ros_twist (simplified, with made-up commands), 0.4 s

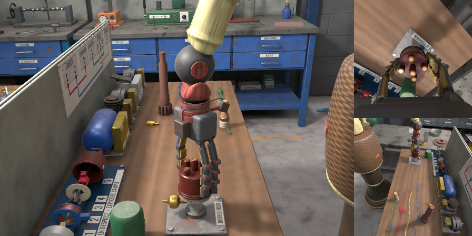R 490 270 908, 1 0 -100, -85 53 0, 79. Camera 278 955 1391, 32 -85 -41, -94 -33 -3

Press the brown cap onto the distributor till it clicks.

twist: {linear: {x: 0.001, y: 0.000, z: 0.011}, angular: {x: 0.00, y: 0.00, z: 0.00}}
gripper: {position: 0.084}
